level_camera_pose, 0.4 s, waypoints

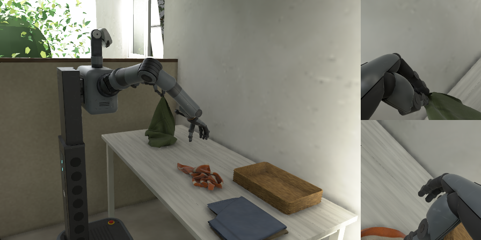R 117 545 1603, -1 100 0, 74 1 67, 79, tips 17 -1 124, 28 94 125, 6 94 125, -17 94 121. L -117 397 2147, 42 91 7, -89 42 -16, 0, tips 15 -35 123, 24 -49 124, 6 -49 125, -13 -48 121. Base. Camera 1548, 1 27 96, 100 -4 0
R529636651499600500574501567079t500500500i500500500m500500500r500500500 L471599787542591507411542484000t500500500i500500500m500500500r500500500 B500500500

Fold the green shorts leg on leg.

Rt500499500 L471599787541591507410541485000t507462481i498523488m500511493r500499500
